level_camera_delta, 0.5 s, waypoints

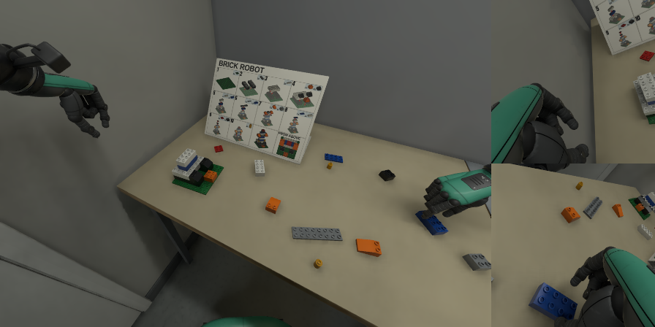R 508 441 254, 0 100 0, -100 0 -9, 28, tips 15 17 125, 15 77 125, 7 43 74, -10 40 66, -22 39 60. L -332 242 360, 0 100 1, -5 1 -100, 11, tips 15 -28 124, 15 -65 125, 7 -43 74, -10 -40 66, -21 -39 60. Base. Head -2 40. Camera 486, 0 71 71, 100 0 0

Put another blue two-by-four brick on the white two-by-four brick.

R503527496498499500501t500499500m500500500r500500500l500500500 L500500500500500500499i500500500m499500500r500500500l499500499 B500500500
